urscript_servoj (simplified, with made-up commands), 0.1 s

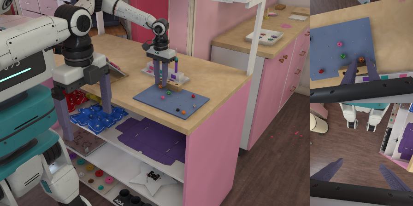R joints 113 7 -87 92 -67 94 -93, 371 37 235, 0 0 -100, 0 100 0, 128. L joints 61 116 -82 100 -80 70 -114, 213 630 42, 0 0 -100, -99 12 0, 30. Torso joints 377. Base. Camera 853 -380 665, -47 71 -52, 84 55 -1
right: servoj([1.9705, 0.1259, -1.5211, 1.6139, -1.1691, 1.6485, -1.6276])
right: rq_move(0)
left: servoj([1.0574, 2.0251, -1.4303, 1.7434, -1.4031, 1.2149, -1.9900])
left: rq_move(196)
set_torso([0.377])
set_base([0.000, 0.000, 0.0000])

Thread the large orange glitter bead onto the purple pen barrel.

left: servoj([1.0479, 2.0091, -1.4687, 1.7367, -1.4104, 1.1663, -1.9865])
